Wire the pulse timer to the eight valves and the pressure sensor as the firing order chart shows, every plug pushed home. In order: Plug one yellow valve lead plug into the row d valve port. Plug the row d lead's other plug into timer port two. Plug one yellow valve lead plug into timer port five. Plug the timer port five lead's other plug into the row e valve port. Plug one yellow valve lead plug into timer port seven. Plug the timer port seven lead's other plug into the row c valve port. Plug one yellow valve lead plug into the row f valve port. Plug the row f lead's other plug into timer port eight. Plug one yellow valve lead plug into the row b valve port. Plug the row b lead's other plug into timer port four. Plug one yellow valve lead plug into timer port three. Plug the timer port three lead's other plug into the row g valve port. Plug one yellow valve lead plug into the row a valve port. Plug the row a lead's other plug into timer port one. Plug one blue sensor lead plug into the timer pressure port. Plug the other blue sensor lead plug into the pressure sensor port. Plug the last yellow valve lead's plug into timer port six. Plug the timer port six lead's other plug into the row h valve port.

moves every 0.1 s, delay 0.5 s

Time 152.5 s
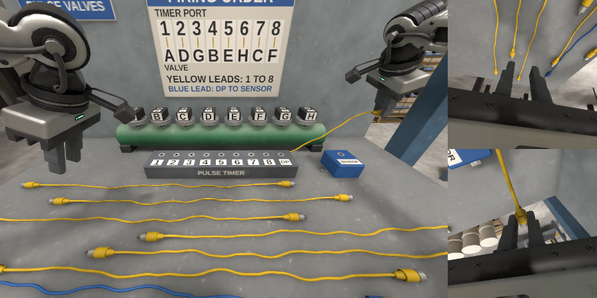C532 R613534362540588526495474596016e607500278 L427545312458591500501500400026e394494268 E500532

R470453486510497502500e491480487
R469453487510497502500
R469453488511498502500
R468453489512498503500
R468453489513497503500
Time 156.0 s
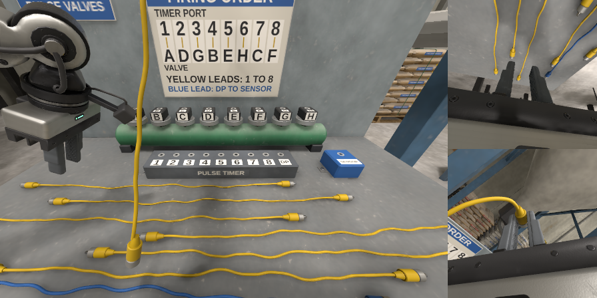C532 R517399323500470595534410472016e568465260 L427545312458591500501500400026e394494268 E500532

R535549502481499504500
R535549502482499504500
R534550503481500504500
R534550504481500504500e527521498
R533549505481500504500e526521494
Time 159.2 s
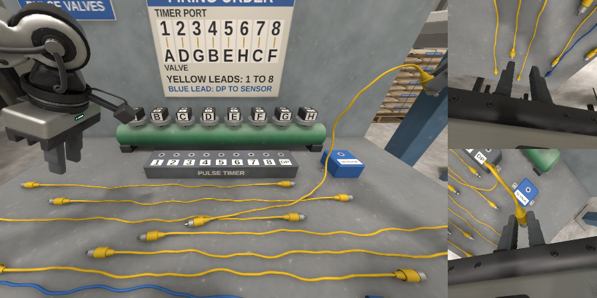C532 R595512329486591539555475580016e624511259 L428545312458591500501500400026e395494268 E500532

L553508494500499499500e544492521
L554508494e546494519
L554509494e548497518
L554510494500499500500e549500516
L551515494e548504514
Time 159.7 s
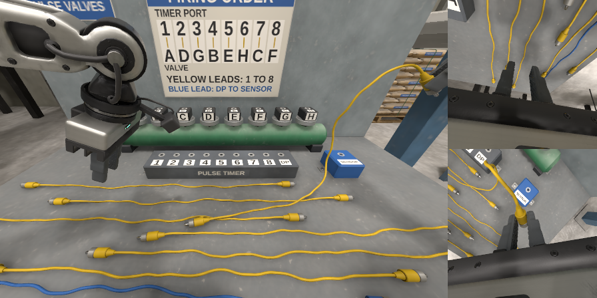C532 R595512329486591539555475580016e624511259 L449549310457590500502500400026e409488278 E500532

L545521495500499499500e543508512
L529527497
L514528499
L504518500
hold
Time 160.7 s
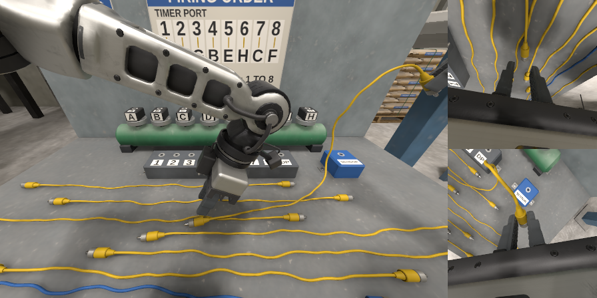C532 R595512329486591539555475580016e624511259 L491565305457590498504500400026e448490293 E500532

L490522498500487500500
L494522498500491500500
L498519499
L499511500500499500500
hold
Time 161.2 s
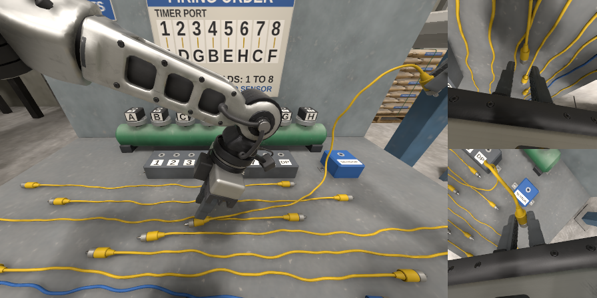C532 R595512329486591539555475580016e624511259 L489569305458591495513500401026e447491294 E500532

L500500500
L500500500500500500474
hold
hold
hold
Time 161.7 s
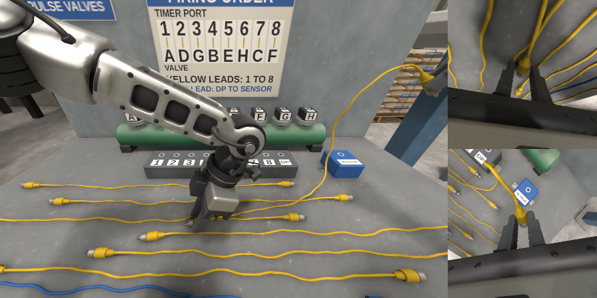C532 R595512329486591539555475580016e624511259 L487578304459591490524500403026e446496297 E500532

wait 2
R499499501 L498487501501500499500
R497499501501501501500 L495473503502499498500
R490499503502502503500 L486464510505497494500
R484499507504503505500 L477463517507495491500e457480479
R480499509504504507500 L470464522509493488500
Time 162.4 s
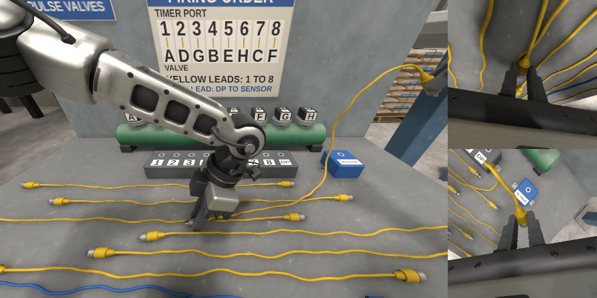C532 R595512329486591539555475580016e624511259 L487578304459591490524500403016e446496297 E500532

R479499509505505507500 L467466523510492487500
R478499510505505507500 L466467524511492487500
R478499510505505507500 L466468524511492487500
R478499510505505508500 L466468525511493487500
R478499510506505508500 L466467525511493487500
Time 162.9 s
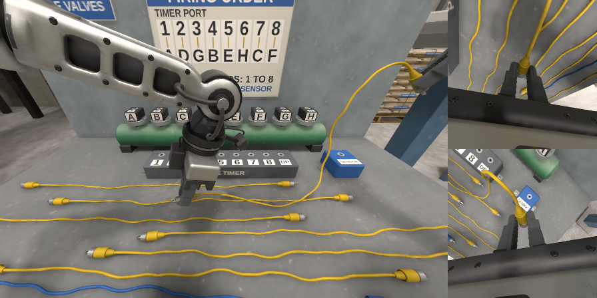C532 R591512331482589543559475577016e624511259 L480562309469595496529505404016e434488291 E500532

R478499509506505507500 L466467525511492487500e467509474
R479499509505505507500 L466467525511492487500e471510476
R479499511505505508500 L466467526512492487500e475512479
R479499513505505508500 L466468527512492487500e479513483
R479499517505505507500 L466470528511492487500e483513487
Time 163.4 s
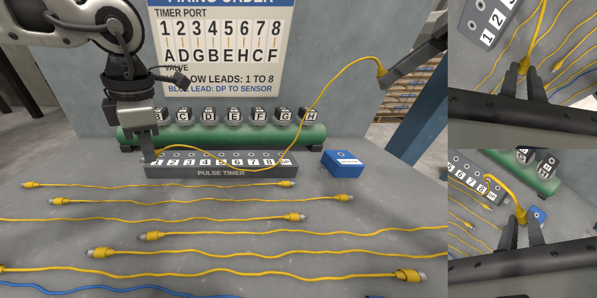C532 R579511336475581553569477568016e624512261 L462544322493599513545514412016e407488277 E500532

R479499523505505507500 L466473531511492487500e487512491
R479499530505505507500e491494514 L467477535511492487500
R479498536506505507500e488493517 L467480538511492487500
R479498541506505507500 L468483540512493486500
R477500545505505507500 L471486541512493486500
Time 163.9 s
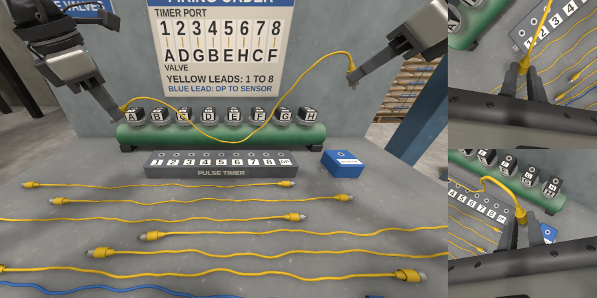C532 R566511344470571564579481558016e622512264 L442525338516592536563518425016e390496264 E500532

R472499545505505507500 L480491537511492487500
R465499541506505507500 L491496531511492488500
R457499532505505507500 L508502520510493489500
R451499523504504506500 L523508510509494490500
R447500514504503504500e469490520 L535513501507495491500
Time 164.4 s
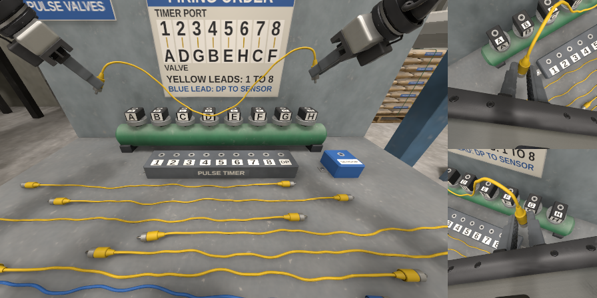C532 R556510361468562572585486550016e617509272 L426516355530579554576515436016e387501263 E500532

R446500509504503504500e467489518 L542517495506496492500
R445499506503503504500e465490517 L545518492506497493500e499498497
R445500506503502504500 L545518492506497493500
R445502506503502503500 L545520492505496494500
R447506507503502503500 L544524491504496494500
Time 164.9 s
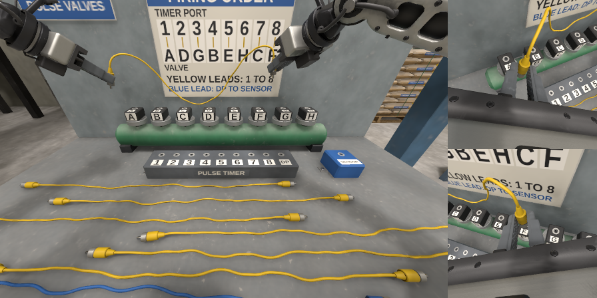C532 R531510379467552579591493542016e599505289 L430517367536559572586508450016e385507264 E500532

R454513509502502503500 L538532488504497494500
R464522510502502503500 L530540485504498495500
R477531510 L520546484503499496500
R487535510 L511547483e495525506
R495533509e496513505 L504541485e495522503
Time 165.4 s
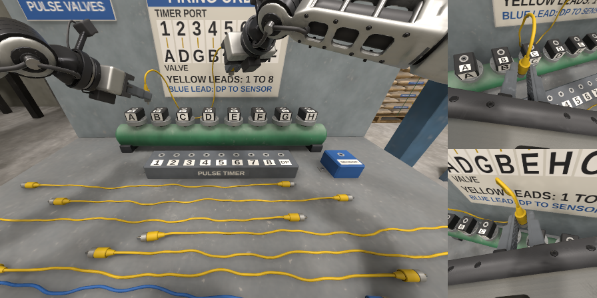C532 R502511382468546583593497537016e578502298 L454528363537547580590503456016e386505265 E500532

R498526506 L501532489e497518502
R501514503 L500518494
R501505501
hold
hold
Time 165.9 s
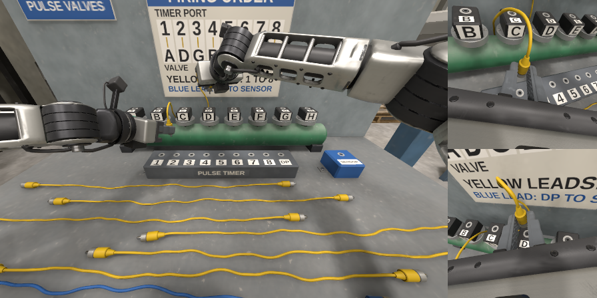C532 R490527388468543584593499536016e568509302 L464551354538542582591499458016e384516269 E500532

R498506501500501500500 L503506501500499500500
R496511501500501501500 L506512501501499500500
R497514501 L505513501
R499512500 L502511500
R500510500 L500511500
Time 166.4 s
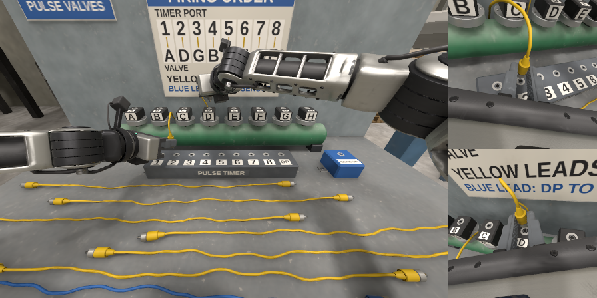C532 R490530388468543584593499536016e568511303 L464555353538542582591499458016e384518269 E500532

R500511500 L500511500
R500513500 L500512500
R500516500 L500515500e500512502
R500519501 L500518501
R499521501 L500521501
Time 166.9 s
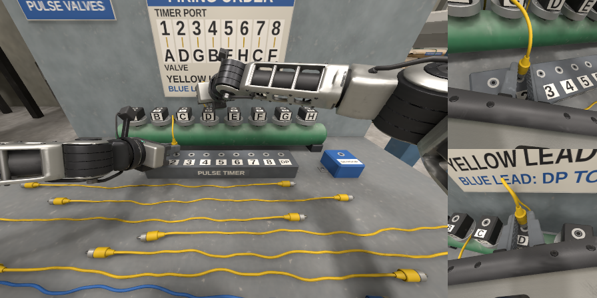C532 R489536389469543585594500535016e568514304 L466561353538541583591500459016e385522272 E500532

R500521501 L500518501
R500516501 L500516501
R500508501 L500508501
R500500501 L500500501
R500498501 L500498501
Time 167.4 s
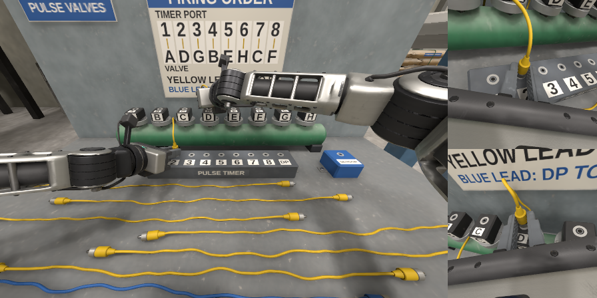C532 R489538389468540586594500535016e568516305 L466563354538538584591501459016e384526273 E500532

L500498500
R500498500
hold
R500498500501500500510 L500498500500500500510
hold
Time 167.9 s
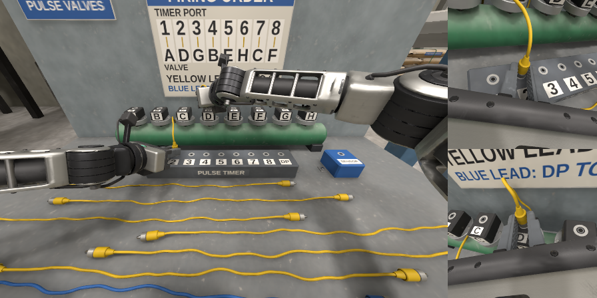C532 R489538389468543585594500535016e568515304 L466563353538541583591499459016e384525272 E500532

hold
hold
R501500498 L499500498
R505495488e510491496 L495495489
R509488476 L490489478
R513481463 L485484467
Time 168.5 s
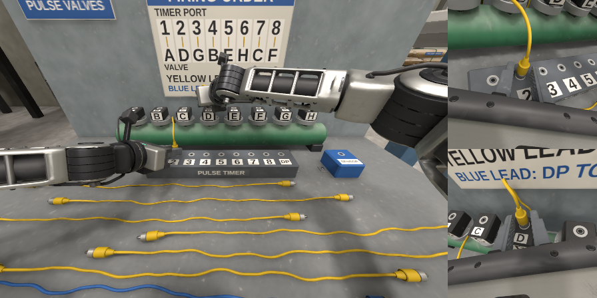C532 R489537389468543585594500535026e568515304 L466562353538542583591500459026e384525272 E500532

R516478455 L481481461
R519478452498499498500 L477481460499501502500
R520482453496497495500e530479480 L475483464497502504500
R520491461494494490500 L474491477495505507500
R520500470491492487500 L474498490493507511500
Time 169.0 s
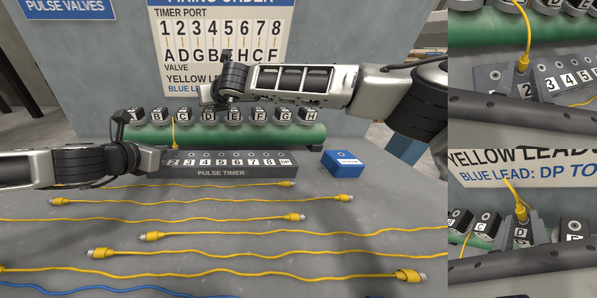C532 R492534382468542585594500535026e575510302 L463559347537541583591500459026e380525264 E500532

R519506477490491485500 L474502498492508512500
R518506480490490485500 L475502500492508512500
R517506480490490485500 L475503501492508512500
R518506480490491485500 L475503501492508512500
R519507480490491485500 L475503501492508512500
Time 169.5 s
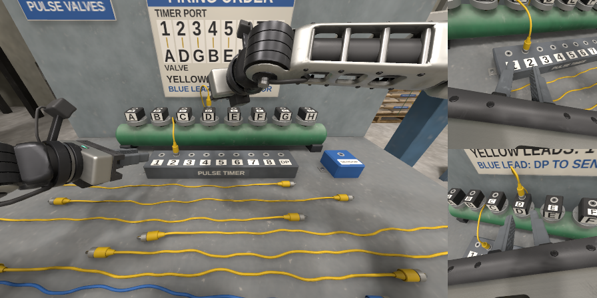C532 R501525361468548582592495539026e587503294 L452552331538547580590503456026e373530244 E500532

R519506480490491486500 L475502500492508513500
R519505480490491486500 L474503500492508513500
R519505480491490486500 L474503501492508512500
R518506481491490485500 L473503501492508512500
R519507482490491485500 L473502501492508513500
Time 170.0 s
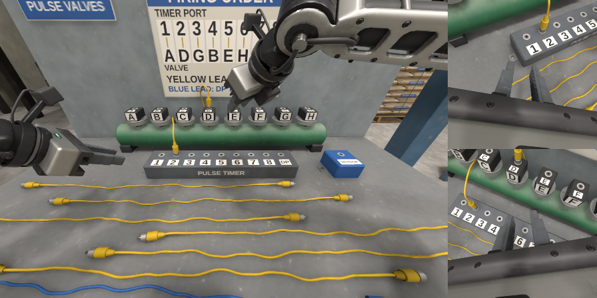C532 R511528349471570566580480556026e594499289 L438553330536566566580514442026e373531239 E500532

R518509484490491485500 L471502500492508514500e503488508
R517511486491491486500 L470502500491508514500e503487510
R516513490491492487500 L468501500491508514500
R515514493491492487500 L468503500490509515500
R513516497492492488500 L467502501490509515500
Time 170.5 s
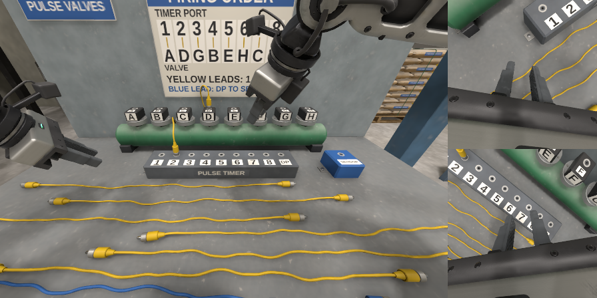C532 R521531338482586548562472574026e597498286 L424554330528582550566521428026e373528242 E500532

R512517499493493488500 L468501501491509515500
R511517500493493489500 L468501501491509515500
R511517500493493489500e492500505 L467501501491509515500
R511517500493493489500 L467501501490509515500
R511516500493493489500 L467500501490509515500
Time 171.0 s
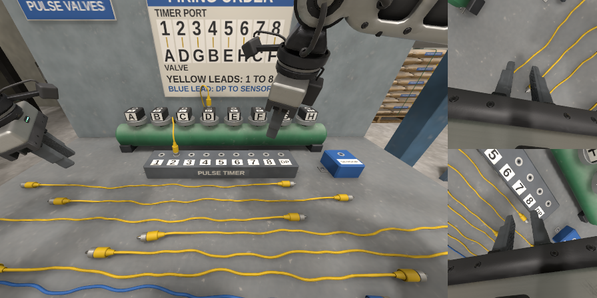C532 R531538331501595530539472588026e595498287 L406555330510595531546523414026e375522249 E500532

R511517501493493489500 L467500501491509515500e505491509
R511518501493493489500 L468501501491509515500
R510522500492492488500 L471507501491509515500
R509527500492492487500 L476515501491509514500
R506529500493493488500 L484522500493507512500
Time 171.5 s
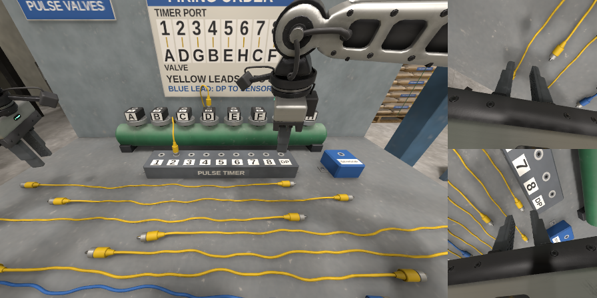C532 R537547331517597518521478595026e592499290 L389556331488598514524516404026e378518256 E500532

R504526499495494491500 L492523500495505509500
R502516499497496495500 L498515500497503505500
L500505500
hold
hold
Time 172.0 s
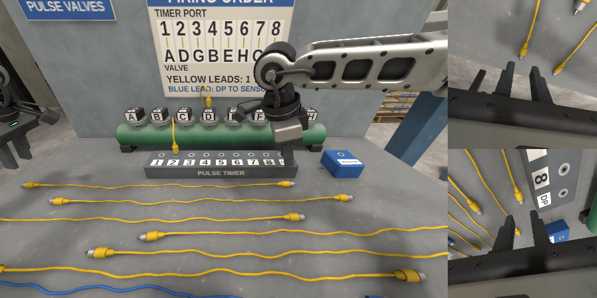C532 R542558331535593509506488599026e587502294 L374559331466594502507505400026e379516259 E500532

R503508501500501500496 L497508501
R507517502 L494517501
R508523502 L492523500
R507524502 L492524500
R505521501 L495521501
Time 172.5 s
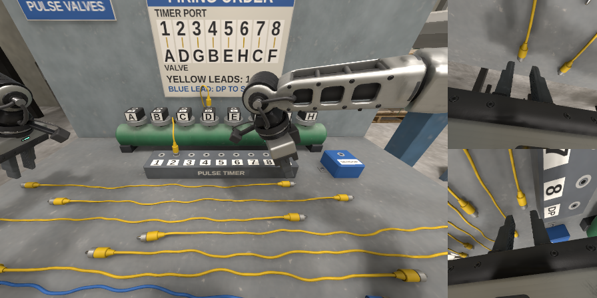C532 R543565331542590507499493600026e584505297 L372565331458591499501500400026e380517261 E500532

R502516500 L498516501
R501508500 L500508500
R500503500
hold
R500500500500500500478 L501500500500500499474
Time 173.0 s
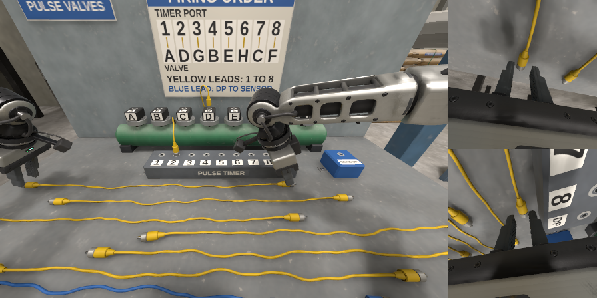C532 R546573332542590507500493600022e586509298 L369574331458591499501500400026e379520261 E500532

hold
L500500500500500500500
hold
hold
hold
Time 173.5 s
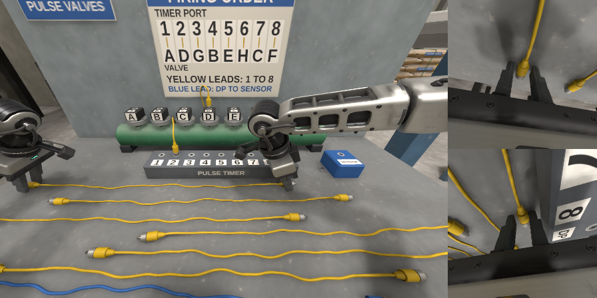C532 R546578332542590507500493600022e586512298 L369578331458591499501500400026e379521261 E500532

R500487501500501501500 L501486500
R502474501501502502500 L505472501501499498500
R506464502504504506500 L515463502504496494500
R510462504507506510500e523484481 L525462504506493490500
R513464505508508513500e527487478 L532464505508492488500
R514468506509509514500 L534467505509492487500
R515469506509509514500 L534469506509491486500
